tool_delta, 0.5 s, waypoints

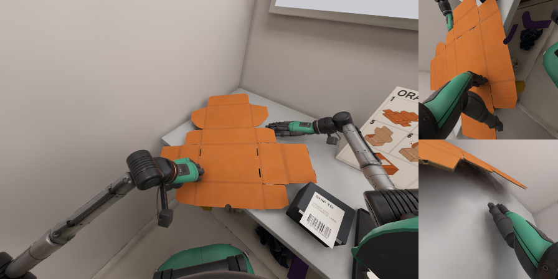R 379 502 452, -15 98 9, -84 -18 51, 29, tips 55 104 75, 27 143 96, 4 154 102, -17 144 98, -39 121 88. L -78 460 213, -26 95 18, -89 -16 -43, 96, tips 15 12 123, 21 -105 125, 4 -106 125, -13 -107 122, -28 -104 102. Base. Head -9 40. Camera 1279, 2 74 67, 100 -2 0

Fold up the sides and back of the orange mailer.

R500500500500500500499t500500501m501499500r500500500l499502497 L500500502498500500500t500500500i500498499m500501501 B500500500
